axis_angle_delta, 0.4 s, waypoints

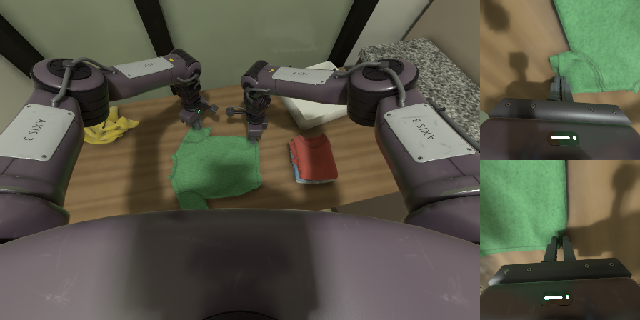R 529 -51 14, -6 0 -100, 100 -1 -6, 11. L 588 172 15, -3 2 -100, -87 49 3, 2. Base. Head 0 64. Camera 118 0 671, 43 0 -90, 0 -100 0

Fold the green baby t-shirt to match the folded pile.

right position: -0.3 0.0 -0.4; rotation: -0.69 0.71 0.13 0.3; gripper: 0.7
left position: -0.3 0.2 -0.3; rotation: -0.09 1.00 0.02 0.4; gripper: 0.0
base: 0.0 0.0 0.0
